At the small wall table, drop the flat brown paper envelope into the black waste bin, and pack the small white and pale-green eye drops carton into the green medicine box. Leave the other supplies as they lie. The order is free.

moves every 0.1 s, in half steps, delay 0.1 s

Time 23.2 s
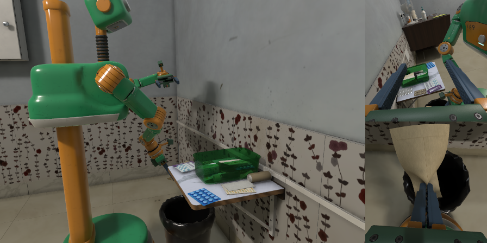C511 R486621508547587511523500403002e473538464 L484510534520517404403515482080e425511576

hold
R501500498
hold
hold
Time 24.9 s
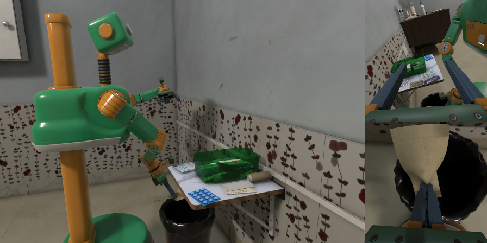C511 R486642508547588511523500403002e474559463 L484531533520517404403515482080e425533576

hold
hold
R503508490
R505516479
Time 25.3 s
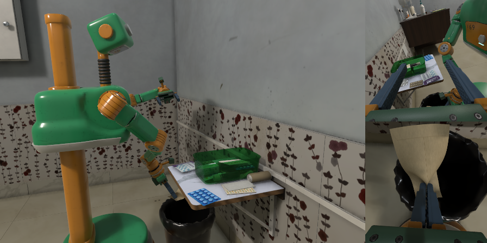C511 R486643508547588511523500403002e474559463 L484531533520517404403515482080e425532576

R507524470
R506530465
R506528468
R504520474500500500540
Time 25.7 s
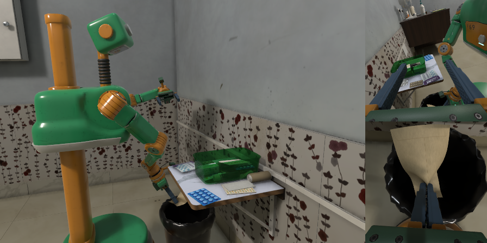C511 R487647503547588512524500403002e474561460 L484531533520517404403515482080e425532576

R502508484500500500540
R499500494500500500540
R501496498500500500521
R500496500500500500505
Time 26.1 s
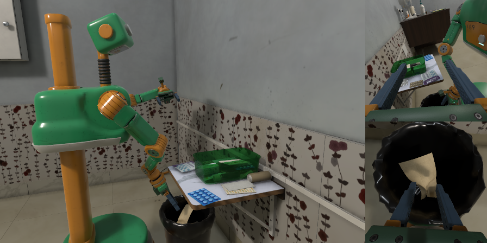C511 R488650499547588512524500403051e475562458 L484531533520517404403515482080e425533576

R496484505
R493470510500500500507
R489452515
R486436522500500500507
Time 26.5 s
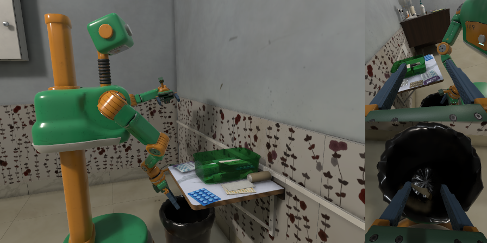C511 R487645501547588511524500403060e477560458 L484531533520517404403515482080e425533576

R485430524e521468518
R485430524500500497503
R489442519
R492460514500500500500
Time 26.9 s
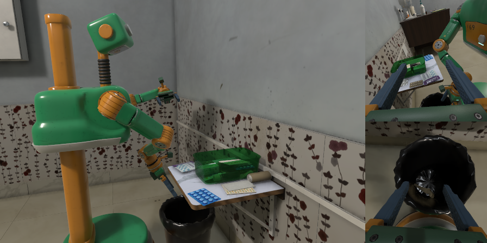C511 R484630506547587512524500403070e481553461 L484531533520517404403515482080e425533576

R495480506
hold
R500498500
hold
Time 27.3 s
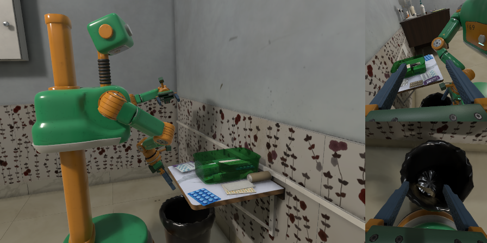C511 R483627507547588512524500403070e482552462 L484531533520517404403515482080e425533576

hold
hold
hold
hold
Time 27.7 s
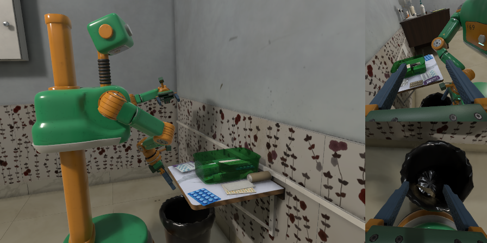C511 R484627507547587511524500403070e482552462 L484531533520517404403515482080e425533576

hold
hold
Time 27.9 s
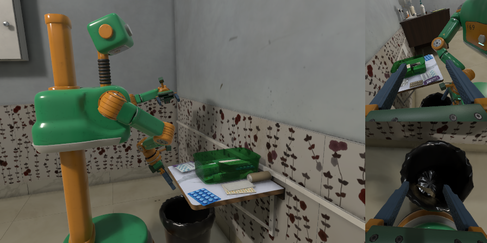C511 R484627507547587511524500403070e482552462 L484531533520517404403515482080e425533576

hold
hold
hold
hold
hold
R498500499
done
